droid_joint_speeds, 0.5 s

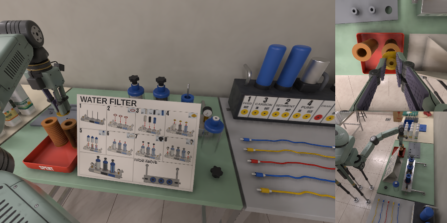R joints -69 108 79 58 80 108 16, 713 385 206, 0 0 -100, -14 -99 0, 19. Torso joints 600. Base. Camera 243 -1 543, 79 -1 -61, -1 -100 0

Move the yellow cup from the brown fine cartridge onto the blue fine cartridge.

[0.30, 0.38, 0.09, -0.41, -0.23, 0.24, 0.03, 0.88, 0.000, 0.000, 0.000, 0.000]
